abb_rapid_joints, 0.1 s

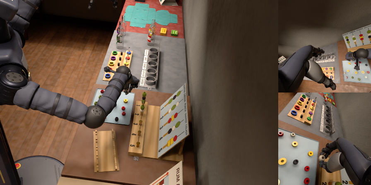R joints 68 24 -72 82 63 -58 9, 618 -20 986, 0 0 -100, 70 72 0, 12, tips 15 32 124, 24 59 126, 7 57 125, -10 40 59, -21 39 54. L joints 139 21 -88 80 100 -98 60, 491 54 1453, 0 0 -100, -100 0 0, 96, tips 15 12 123, 21 -106 124, 4 -106 125, -13 -107 122, -28 -104 102. Torso joints 772. Base. Camera 195 -1145 1977, 31 71 -64, 94 -33 9
T_ROB_R: MoveAbsJ [67.5,24.3,-71.9,82.4,63.0,-58.5,9.2], vmax, fine, tool0;
T_ROB_R: g_MoveTo 11.8;
T_ROB_R: Set_thumb [14.6,31.5,124.1];
T_ROB_R: Set_index [24.0,59.4,125.7];
T_ROB_R: Set_middle [6.6,57.3,124.8];
T_ROB_R: Set_ring [-9.5,39.9,59.5];
T_ROB_R: Set_little [-21.0,39.4,53.7];
T_ROB_L: MoveAbsJ [138.7,21.1,-88.2,80.3,99.9,-97.7,60.1], vmax, fine, tool0;
T_ROB_L: g_MoveTo 96.0;
T_ROB_L: Set_thumb [15.0,12.0,123.1];
T_ROB_L: Set_index [21.1,-105.6,124.2];
T_ROB_L: Set_middle [4.0,-106.2,125.3];
T_ROB_L: Set_ring [-12.5,-106.9,121.5];
T_ROB_L: Set_little [-28.1,-104.4,102.2];
Set_torso [772.1];
Set_base [0.0,0.0,0.0];

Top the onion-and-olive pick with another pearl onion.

T_ROB_R: MoveAbsJ [70.2,27.8,-70.3,83.2,62.9,-61.4,13.7], vmax, fine, tool0;
T_ROB_R: g_MoveTo 0.1;
T_ROB_R: Set_thumb [16.6,45.6,120.0];
T_ROB_R: Set_index [22.6,49.4,121.9];
T_ROB_R: Set_middle [5.6,52.3,122.8];
T_ROB_R: Set_ring [-9.5,40.9,57.5];
T_ROB_R: Set_little [-20.9,40.2,52.5];
T_ROB_L: MoveAbsJ [138.8,21.1,-88.2,80.2,99.9,-97.7,60.0], vmax, fine, tool0;
Set_base [-0.1,0.0,0.0];
